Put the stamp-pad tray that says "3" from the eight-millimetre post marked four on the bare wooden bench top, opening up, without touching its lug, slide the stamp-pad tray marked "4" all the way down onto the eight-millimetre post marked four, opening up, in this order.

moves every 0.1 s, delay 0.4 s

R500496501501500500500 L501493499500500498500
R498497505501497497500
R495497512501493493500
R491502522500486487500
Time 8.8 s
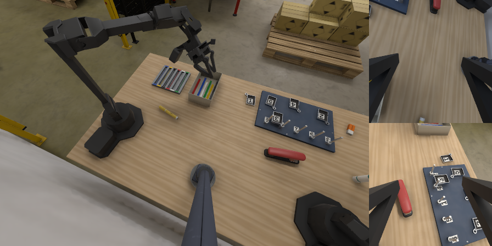C563 R633586289444563554553478582066 L527601351549572450467462413066

R488509530500479481500
R485519538499471476500
R482527543499464472500
R481535547499459470500
R479541549500456469500
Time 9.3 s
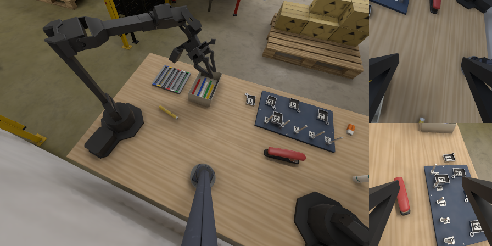C563 R631587293444568548544475586066 L527601351549572450467462413066

R479547551502453468500
R479551552503451469500
R480552550504451470500
R481551547504453473500
R483545542505458477500
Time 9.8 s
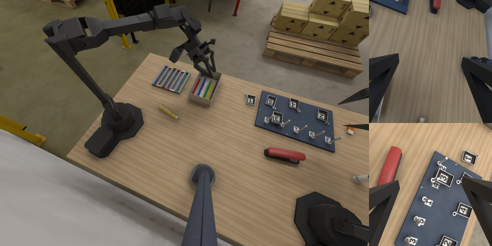C563 R623603311459590515476473593066 L527601351549572450467462413066

R486538536504464481500
R490529529504472485500
R493520523504479489500
R496512518504485493500
R498505514504491495500
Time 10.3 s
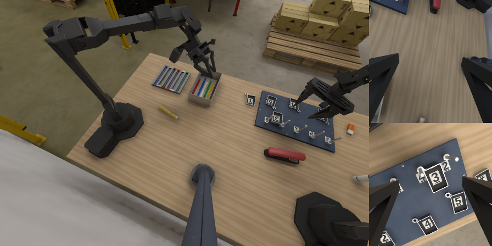C563 R616623326486599501422489561066 L527601351549572450467462413066

R499500510503495497500
R499497508
hold
hold
R499495505
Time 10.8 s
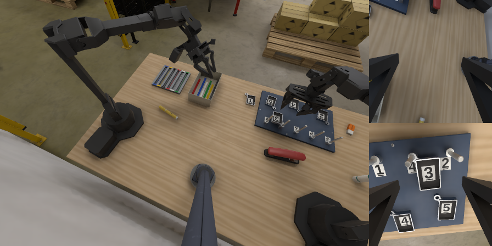C563 R614632333499600501408499539066 L527601351549572450467462413066

R500501507501499499500
R502510510499499498500
R504523514497499497500
R506533516496499496500
R506541512496499497500
R506542507498499498500
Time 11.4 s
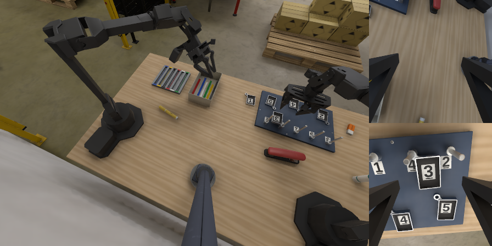C563 R614633333500600500408500538066 L527601351549572450467462413066

R504535503499499499500
R503527501500500499500
R502517501
R501509502
hold
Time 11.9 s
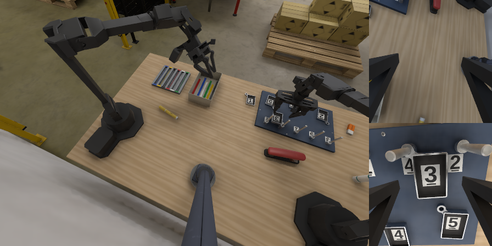C563 R616649337505600493407507537066 L527601351549572450467462413066

hold
hold
hold
R499494503502500500484
R499492504502500501460
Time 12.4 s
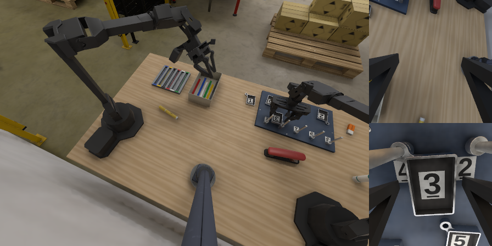C563 R616655337505600492407508537066 L527601351549572450467462413066

R499491504503500501460
R499491504503500501460
R500491504503500500460
R500491504503500500490
R500491504503500500490
R500491504503500500490
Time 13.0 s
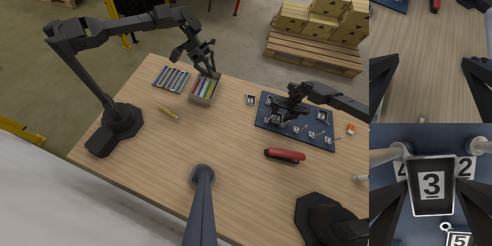C563 R616655337505600493407507537045 L527601351549572450467462413066

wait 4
R499487504505500501500
R498483504507500502500
R498478504509500503500
R498471503510500503500
R497462504
R497455506507500502500
R497451506
R497449507
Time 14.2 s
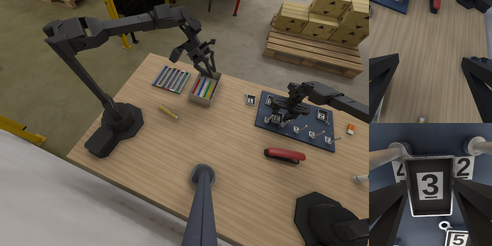C563 R616655337504600495407506537044 L527601351549572450467462413066

R495447506
R490448505
R472457506505500501500
R451471506504499501500
R434483506
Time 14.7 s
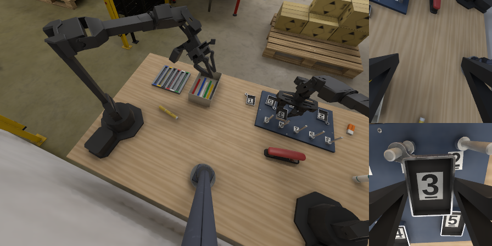C563 R616645337503600498407503537044 L527601351549572450467462413066

R426493506502496500500
R428503508502497500500
R432512510503497500500
R443527508502498500500
R454541506501498500500
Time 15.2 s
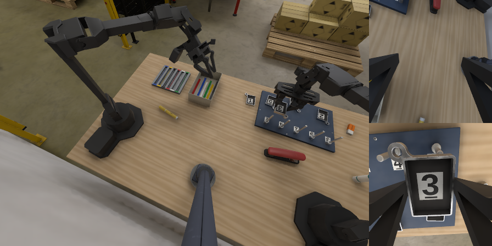C563 R605634338503600500407503538044 L527601351549572450467462413066

R469546505
R481543506502499500500
R491536505
R496531503
R498523502
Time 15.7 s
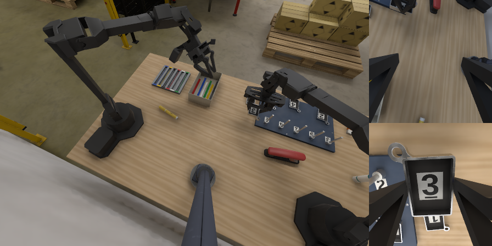C563 R579646339504600499406504534044 L527601351549571450467462413066

R498515502
R498508501
R498503501
hold
hold
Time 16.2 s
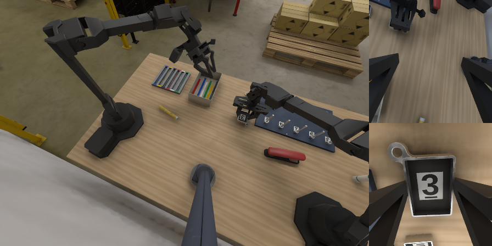C563 R576660340504600500406504534044 L527601351549571450467462413066

R498495503
R497491505502500501513
R497490505
hold
hold
hold
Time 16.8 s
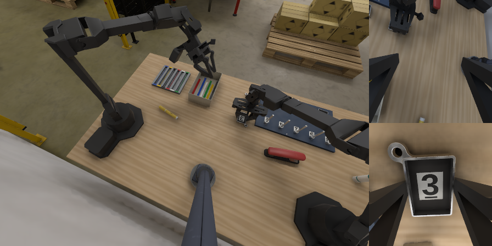C563 R575662340504600500406504534044 L527601351549571450467462413066

hold
R497480505503500501506
R497468506504500502500
R498454506
R499441506
R506431508
R515428510504500503500
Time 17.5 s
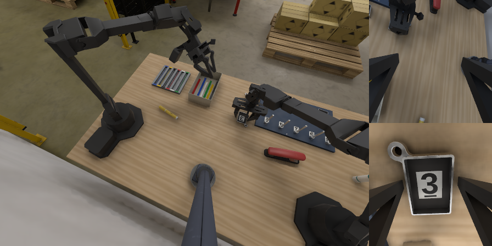C563 R575661341504600500406504534061 L527601351549571450467462413066

R531431513503501503500
R545437515
R557448516502502503500
R563460517
R565475517501501503500
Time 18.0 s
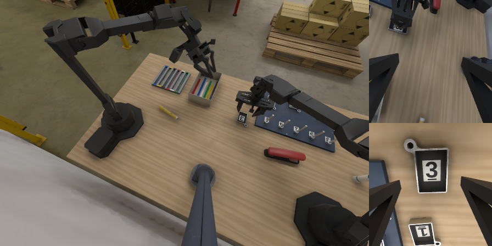C563 R578646341504600499406504533063 L527601351549571450467462413066

R565485517500501502500
R565492518500501502500
R564499519500501502500
R563508519499501502500
R562511519
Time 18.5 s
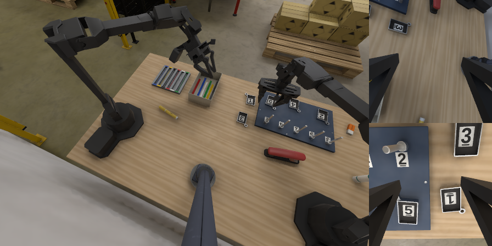C563 R600636347502600496406504533063 L527601351549571450467462413066

R561512518500501502500
R559512517500501502500
R552511516500501501500
R544510513500501501500
R529511509
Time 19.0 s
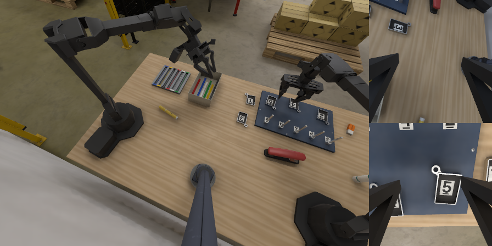C563 R623639352501600493406503534063 L527601351549571450467462413066

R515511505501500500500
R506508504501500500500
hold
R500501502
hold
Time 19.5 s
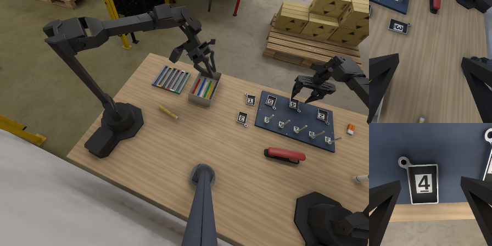C563 R643646357499600491406502535063 L527601351549571450467462413066

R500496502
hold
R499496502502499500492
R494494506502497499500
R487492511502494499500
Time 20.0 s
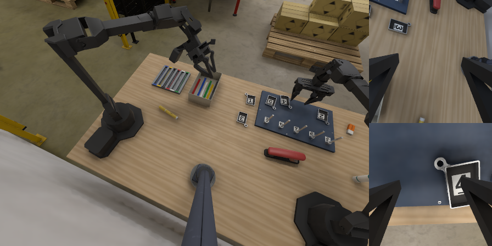C563 R645650358499600490406502535063 L527601351549571450467462413066

R477492517502490499500
R469493520502487499500
R471496518502487499500
R477498514502490499500
R488500509
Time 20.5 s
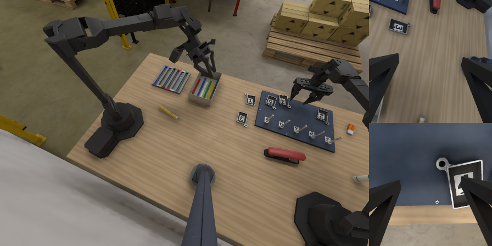C563 R643650359499600490405503532063 L527601351549571450467462413066

R497501505
R501499503
hold
R501497502501500500500
hold
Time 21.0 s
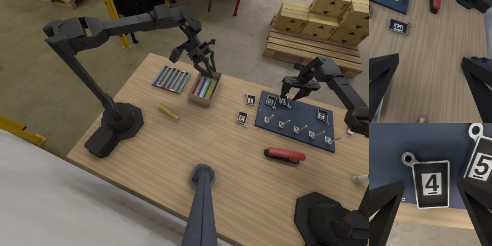C563 R634652363501599490402503519055 L527601351549571450467462413066

R501495502
R501494503
R500497507
R500501510502500499500
R500507509
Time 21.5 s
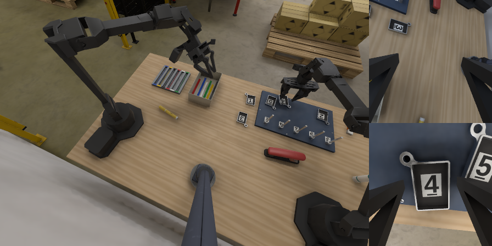C563 R634653364501599490402503519055 L527601351549571450467462413066

R500510506
R499508504
R499504503
R499500502501500500500
hold
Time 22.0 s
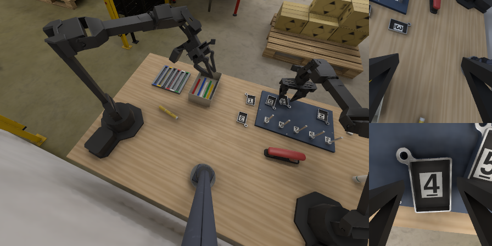C563 R634656365502599489402504519055 L527601351549571450467462413066

hold
hold
R500489504502500500495
R500486505503500500460
R500485505503500500460
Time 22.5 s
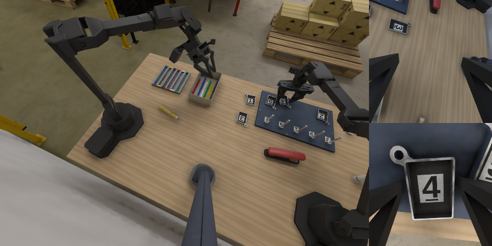C563 R634659365502599490402504519055 L527601351549571450467462413066

R500487504503500500460
R500487504503500500490
R500488504503500500490
R500488504503500500490
hold
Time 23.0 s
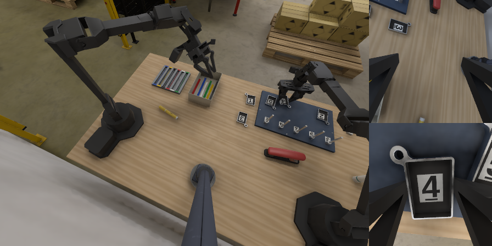C563 R634658365502599490402504519044 L527601351549571450467462413066

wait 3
R500475505504500500500
R499462504
R493450496505502500500
R487442486505504500500
R477438472505507500500
R469439461505508501500
R465444453505510501500
R465448451505510501500
R468457452505510501500
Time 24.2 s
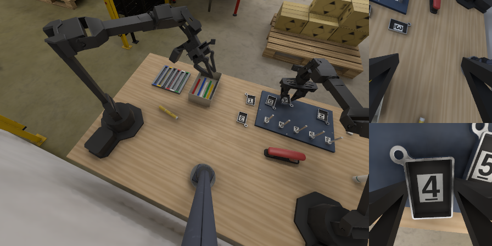C563 R634652363502599489402504521044 L527601351549571450467462413066

R472468456505509501500
R480482467
R487492480504504501500
R494500491503502500500
R497502497502501500500
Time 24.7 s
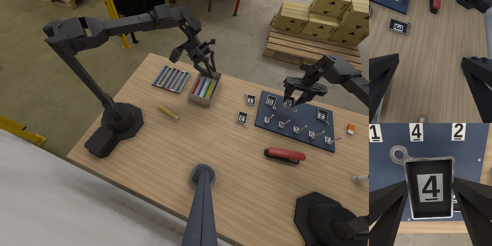C563 R621637345501599490406504535044 L527601351549571450467462413066

R498498500
hold
R499493501502500500500
hold
hold
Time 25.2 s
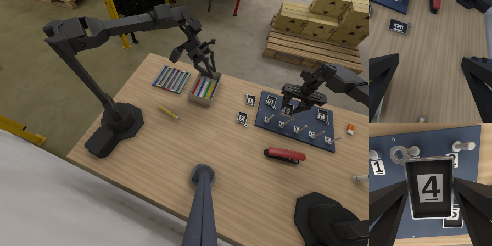C563 R616638336500599490409504540044 L527601351549571450467462413066

R498496501
R498499501
R497501501
R498503501
R498503501
R499502501
R499501501
hold
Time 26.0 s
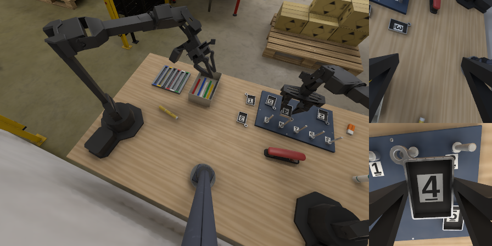C563 R616639336500600490409504540044 L527601351549571450467462413066

hold
hold
R498500501
R498502501
R498509501
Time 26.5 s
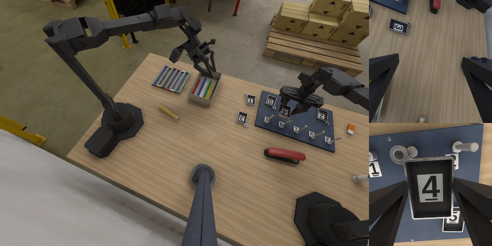C563 R616640336500600491409504540044 L527601351549571450467462413066

R498515500502499501500
R497521500
R497523500
R498523501
R499520501500500500500
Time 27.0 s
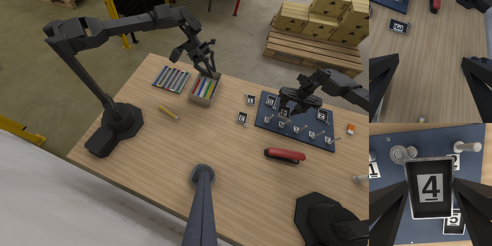C563 R616643336500600491409504540044 L527601351549571450467462413066

R499515501
R498510501
R498505501
R499503501
hold
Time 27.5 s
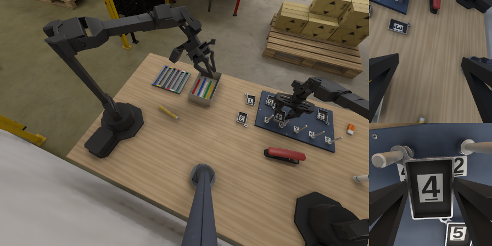C563 R616652336500600491408503540044 L527601351549571450467462413066

hold
hold
hold
R499497502
R499496503502500500500
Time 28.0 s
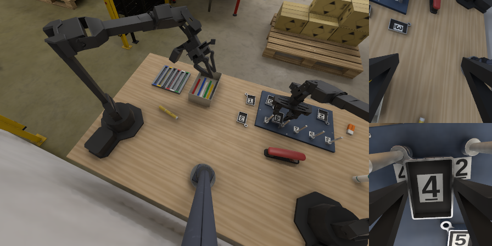C563 R616654336500600491408504540044 L527601351549571450467462413066

hold
R499497503
hold
hold
hold
R499496502
hold
R499497502501500500500
hold
hold
R498494504502500500500
R498492507503500501500
hold
hold
R498489506
R499488504503500500513
R499487504
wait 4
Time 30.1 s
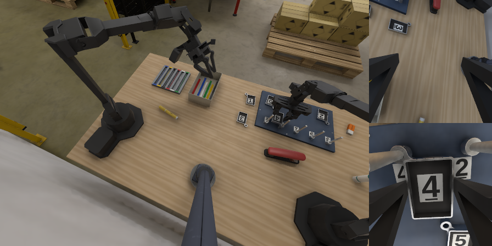C563 R616655336500600491408503540048 L527601351549571450467462413066

R499477506504500500500
R500465508505500500500
R500449508
R500436508507501500500
R500429505508501501500
R499428503511502502500
R499438501520502504500
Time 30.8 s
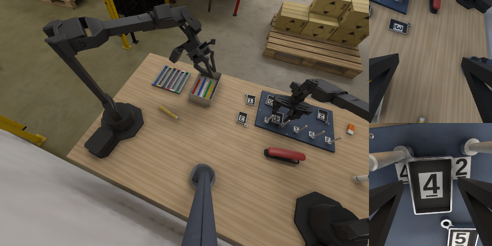C563 R616652336500600490408504540057 L527601351549571450467462413066

R500450500529502505500
R500459499536502506500
R500464498538501506500
R500466499538499506500
R500468499535498505500
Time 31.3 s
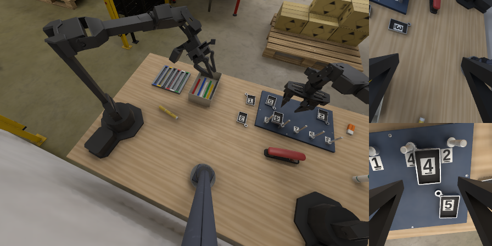C563 R616632337498600501409498541057 L527601351549571450467462413066

R501472500529498503500
R501477500521498502500
R500482500514499501500
R500485500510499501500
hold
